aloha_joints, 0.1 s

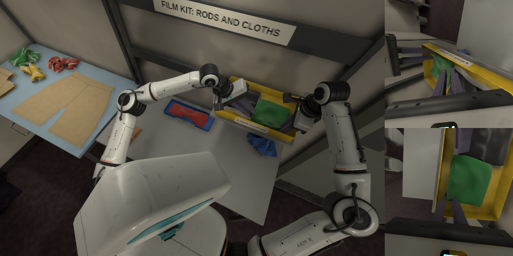R joints 126 34 -103 64 113 -102 -60, 548 -256 356, 11 7 -99, 99 1 11, 20. L joints 110 14 -80 72 -70 65 -97, 552 -109 382, 26 -66 -71, -26 66 -71, 14. Torso joints 327. Base. Camera 79 -79 973, 44 22 -87, 44 -90 -1
[1.925, 0.253, -1.404, 1.260, -1.221, 1.130, -1.685, 0.11, 2.197, 0.601, -1.798, 1.125, 1.980, -1.781, -1.044, 0.16, 0.327, 0.000, 0.000, 0.000]

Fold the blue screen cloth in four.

[1.942, 0.260, -1.391, 1.254, -1.208, 1.154, -1.687, 0.13, 2.212, 0.592, -1.791, 1.111, 1.975, -1.795, -1.038, 0.16, 0.327, 0.000, 0.000, 0.000]
